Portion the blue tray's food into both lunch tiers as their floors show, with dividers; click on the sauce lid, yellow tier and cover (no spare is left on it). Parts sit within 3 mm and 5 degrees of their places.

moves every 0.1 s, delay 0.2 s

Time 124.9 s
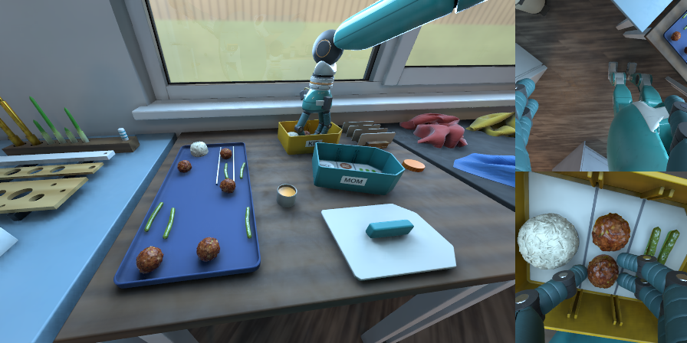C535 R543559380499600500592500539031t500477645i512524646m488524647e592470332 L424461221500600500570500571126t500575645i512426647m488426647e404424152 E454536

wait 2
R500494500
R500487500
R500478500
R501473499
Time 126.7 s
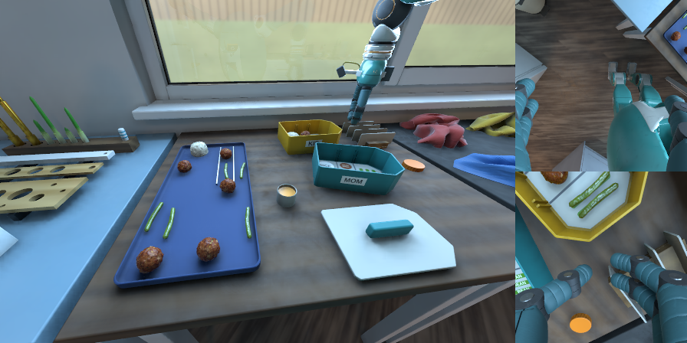C535 R576542380501600504536496593018t500482645i512517646m488517647e605446320 L424461221500600500570500571126t500575645i512426647m488426647e404424152 E454536

R528499500501480500500t500503499i500498500m500497499
R518499500501486500500t500500501i500499500m500499500
R509500500t500501500m500499500
R503500500500498499500t500502500i500498500m500498500
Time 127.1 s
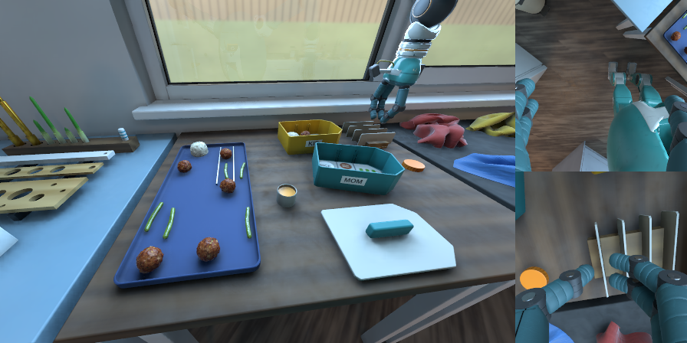C535 R593541380499600506496494600014t500485645i512516646m488515646e606439316 L424461221500600500570500571126t500575645i512426647m488426647e404424152 E454536

Rt500499501i500499501m500501501
Rt500499501
R500502500
R499512501500499500500t500499500
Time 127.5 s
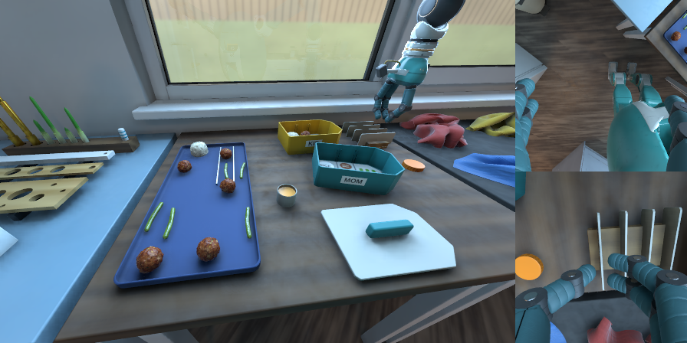C535 R596541380499600506490494599011t500486645i512515646m488514646e606439316 L424461221500600500570500571126t500575645i512426647m488426647e404424152 E454536

R498522502
R498526502
R499524501
R499518500
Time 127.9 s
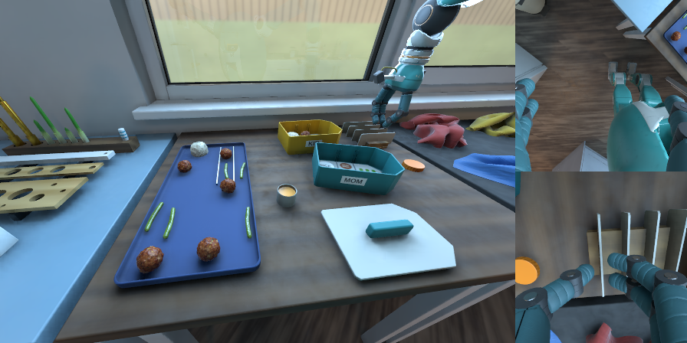C535 R595546380499600506489494599014t500484646i512515647m488515647e606442318 L424461221500600500570500571126t500575645i512426647m488426647e404424152 E454536

R500511500
R500506500
hold
hold
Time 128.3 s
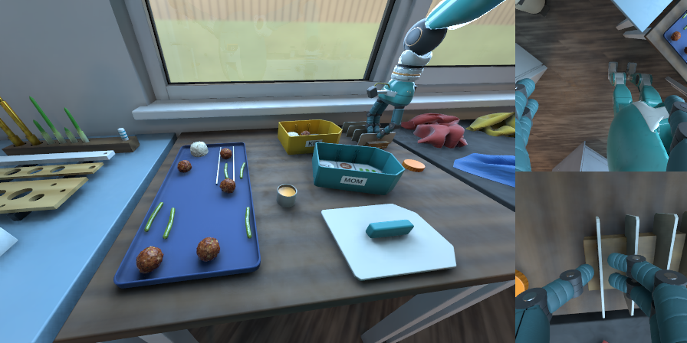C535 R595554380499600506489494599014t500484646i512515647m488515647e606448320 L424461221500600500570500571126t500575645i512426647m488426647e404424152 E454536

Rt500505500i500495500m500495500
Rt500506500i500494500
Rm500494500
Rt500506500i500494500m500494500
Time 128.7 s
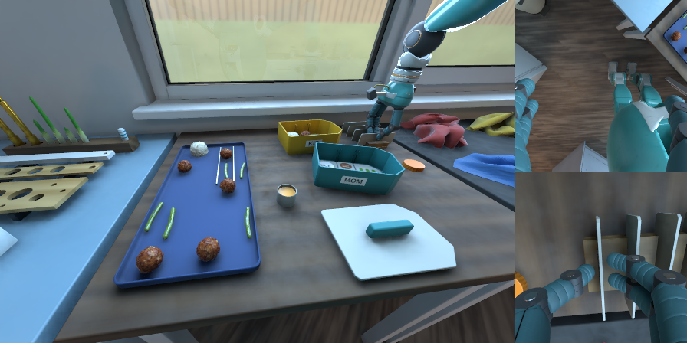C535 R595554381499600506489494599010t500486646i512513647m488513647e606448320 L424461221500600500570500571126t500575645i512426647m488426647e404424152 E454536

Rt500506500i500494500m500494500
R500497500t500501499i500498499m500499499
R500495500t500507496i500494497m500495497
R500491500t500513492i500490494m500490494
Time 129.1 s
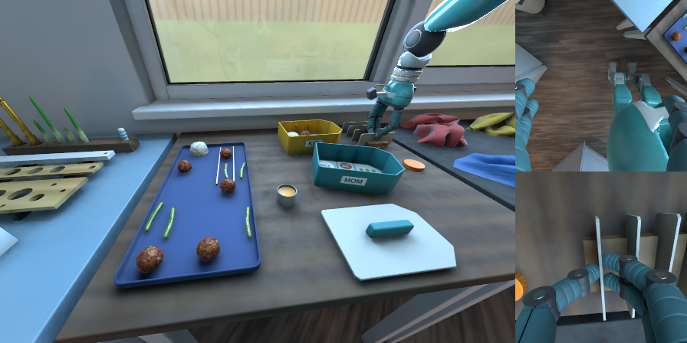C535 R595554381499600506489494599000t500491647i512508648m488508648e606448320 L424461221500600500570500571126t500575645i512426647m488426647e404424152 E454536

R500487500t500517491i500487494m500487494
R500481500i500488494
R500477500
R500484500
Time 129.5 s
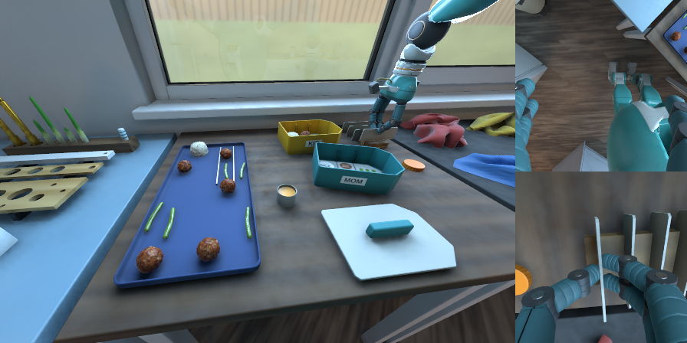C535 R595549380499600506489494599000t500492645i512507646m488507646e606446319 L424461221500600500570500571126t500575645i512426647m488426647e404424152 E454536

hold
hold
hold
R495492500500494500500
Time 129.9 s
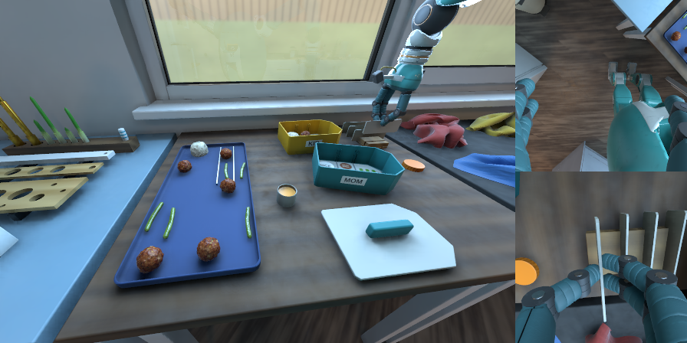C535 R595544381499600506489494599000t500492645i512507646m488507646e606442317 L424461221500600500570500571126t500575645i512426647m488426647e404424152 E454536

R487484501500488500500
R477483502500480500500
R469487502500473500500
R464492502500469500500
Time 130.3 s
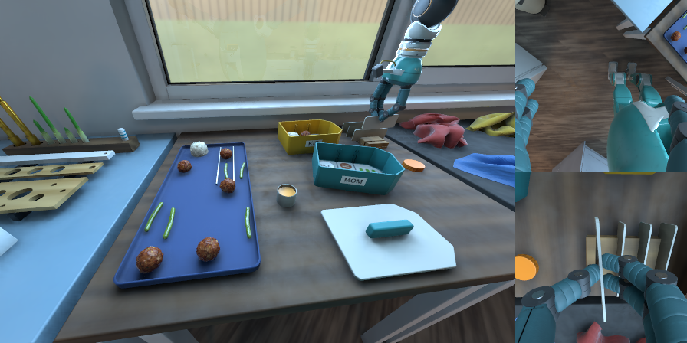C535 R591540381499600506477494597000t500492645i512507646m488507646e606440317 L424461221500600500570500571126t500575645i512426647m488426647e404424152 E454536

R462496502500469500500
R462498502500469500500
R461499503500469501500
R460500503500469501500
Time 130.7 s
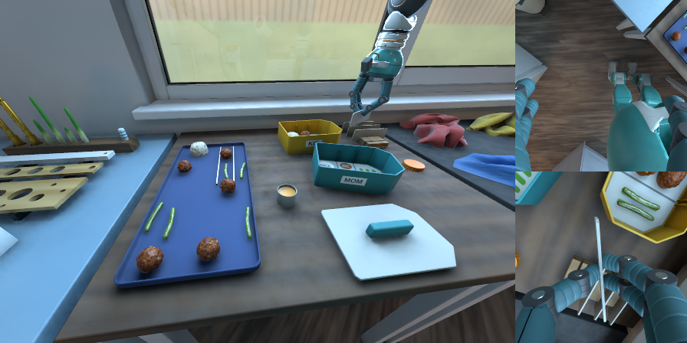C535 R576537382496600505436494577000t500492645i512507646m488507646e605442318 L424461221500600500570500571126t500575645i512426647m488426647e404424152 E454536

R460500503500469500500
R462500503500470500500
R465500503500471500500e487518513 Le500499500
R473503502500477500500
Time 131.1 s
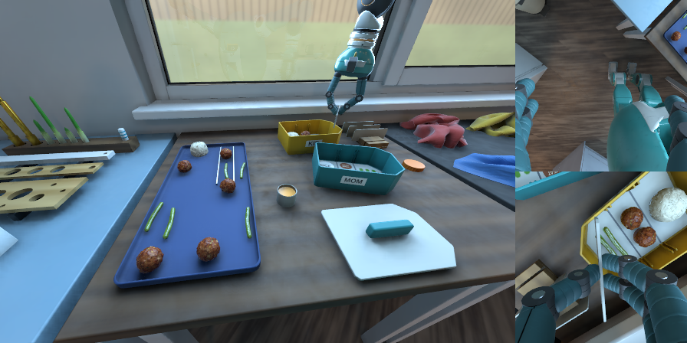C535 R559536383494600502409494540000t500492645i512507646m488507646e603451323 L424461221500600500570500571126t500575645i512426647m488426647e404424152 E454536

R481504501501484501500
R491505499500492500500
hold
hold
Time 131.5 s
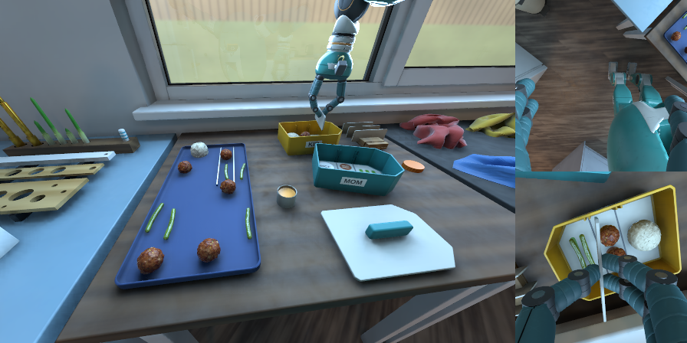C535 R548539384493600501401493511000t500492645i512507646m488507646e598458328 L424462221500600500570500571126t500575645i512426647m488426647e404425152 E454536

hold
R500504500500501500500
R500507501500502500500
R500508500
R500507500500500500500
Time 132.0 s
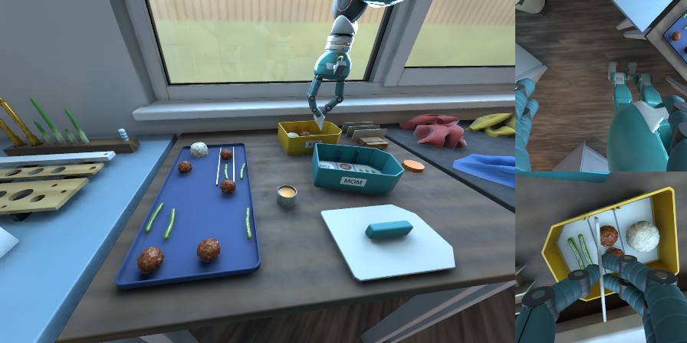C535 R548539384494600501401494510000t500492645i512507646m488507646e597459328 L424462221500600500570500571126t500575645i512426647m488426647e404425152 E454536

R500506500500496500500
R501506500500492500500
R501504500500488500500
R501503500500486500500
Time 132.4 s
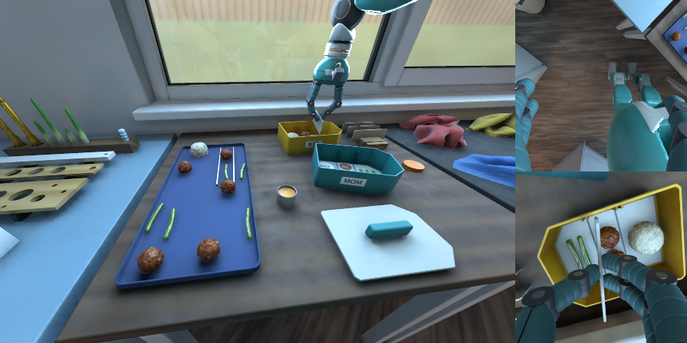C535 R548542384494600500401494509000t500492645i512507646m488507646e597461329 L424462221500600500570500571126t500575645i512426647m488426647e404425152 E454536

R500501500500488500500
R500500500500492500500
R500500500500496500500
hold
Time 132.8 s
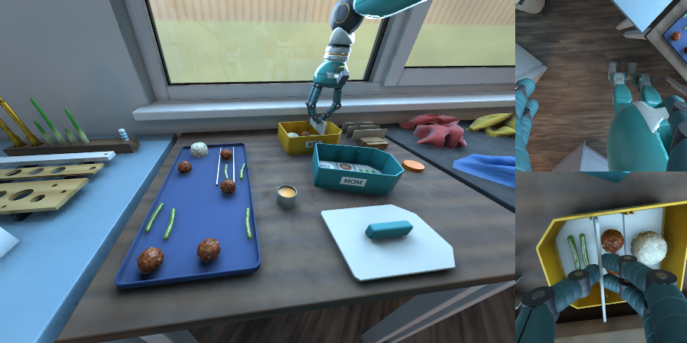C535 R548543384494600499401494491000t500492645i512507646m488507646e597462329 L424462221500600500570500571126t500575645i512426647m488426647e404425152 E454536

hold
hold
R500500500499500501500
R500502500
R500504500
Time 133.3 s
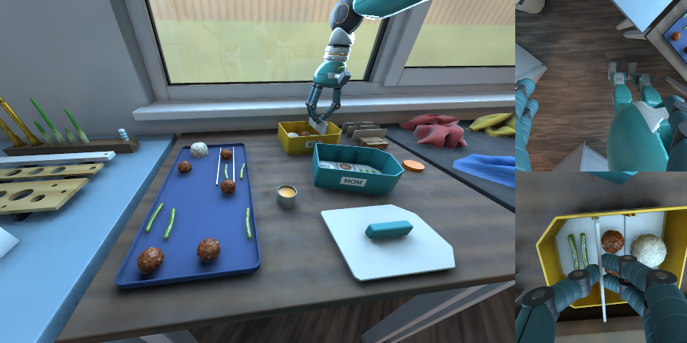C535 R548544384494600499401494488000t500492645i512507646m488507646e597462329 L424462221500600500570500571126t500575645i512426647m488426647e404425152 E454536

R500505500
R500507500
R500509500
R500511500
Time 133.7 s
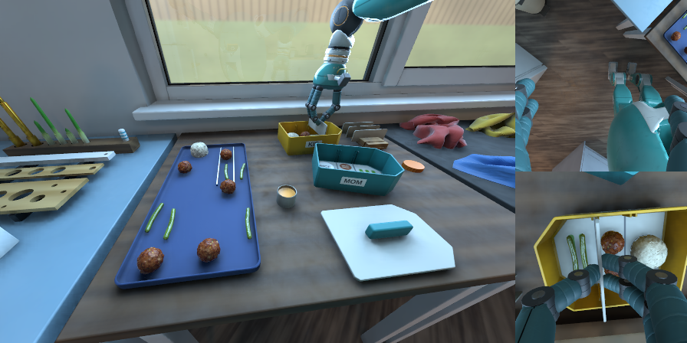C535 R549545384493600498401493488000t500492645i512507646m488507646e596463329 L424462221500600500570500571126t500575645i512426647m488426647e404425152 E454536

R500512500500500501500
R500511500
R500510500
R500508501
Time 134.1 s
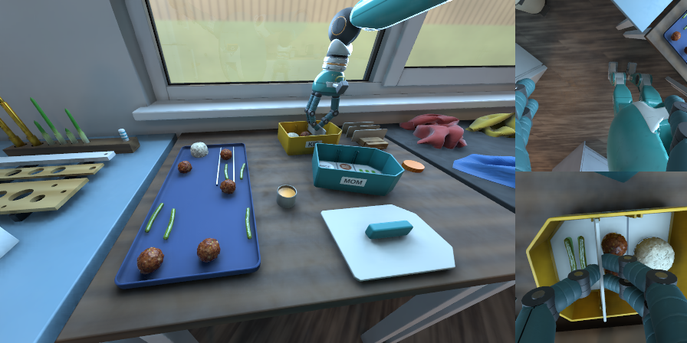C535 R549549384493600498401492488000t500492645i512507646m488507646e596465330 L424462221500600500570500571126t500575645i512426647m488426647e404425152 E454536

R500506500
hold
hold
hold
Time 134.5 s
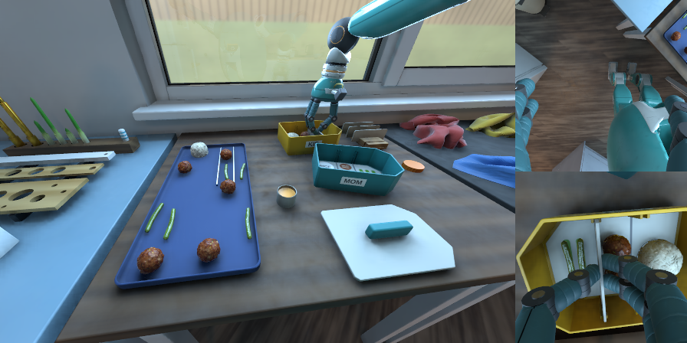C535 R549553384492600498401492488000t500492645i512507646m488507646e595467330 L424462221500600500570500571126t500575645i512426647m488426647e404425152 E454536

R500500500499500500500t500508497i500494498m500494498
Rt500499500i500499500m500499500
Rt500498500i500502500m500501500
Rt500497500i500503500m500503500
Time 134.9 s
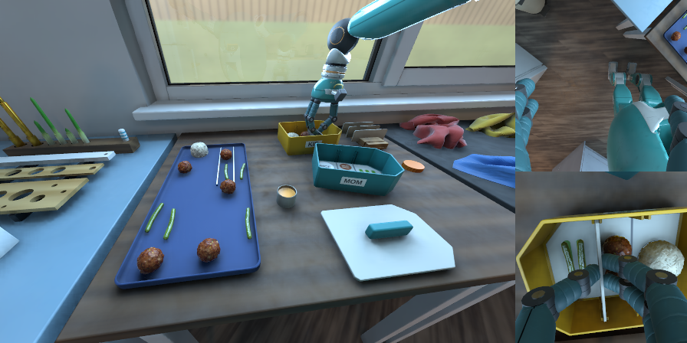C535 R549553384492600497401492488000t500492645i512507646m488508646e595468330 L424462221500600500570500571126t500575645i512426647m488426647e404425152 E454536

Rt500497499i500504499m500504499
Ri500504500m500504500
Rt500497500i500504500
Rm500503501
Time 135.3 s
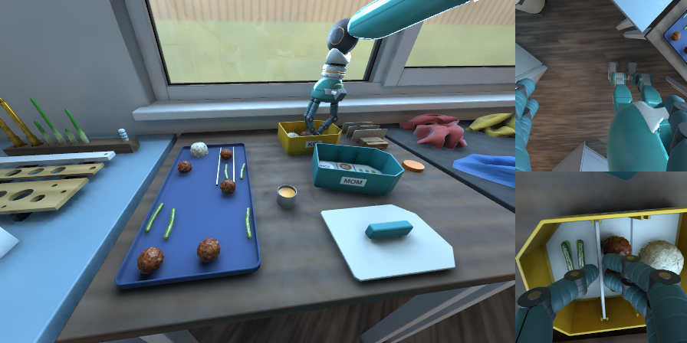C535 R549553384492600497401492488005t500488645i512510646m488510646e595468330 L424462221500600500570500571126t500575645i512426647m488426647e404425152 E454536

R500497500t500498501
R500491500i500501500
R500486500m500501500
R500483500
